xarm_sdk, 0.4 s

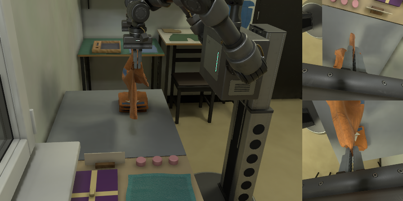R 496 -158 400, 0 0 -100, 100 0 0, 5. L 498 159 401, 0 0 -100, 100 -1 0, 3. Base. Camera 584 1256 770, -12 -89 -43, -99 12 3
right.set_servo_cartesian([495.6, -157.9, 400.0, -180.0, 0.3, 89.8])
right.set_gripper_position(42)
left.set_servo_cartesian([498.3, 158.6, 400.5, 179.8, 0.0, 89.2])
left.set_gripper_position(24)
base.move(0.0, 0.0, 0.0)

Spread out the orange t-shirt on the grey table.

right.set_servo_cartesian([495.7, -157.9, 427.7, -180.0, 0.3, 89.8])
right.set_gripper_position(54)
left.set_servo_cartesian([498.8, 158.5, 428.2, 179.8, 0.1, 89.3])
left.set_gripper_position(0)
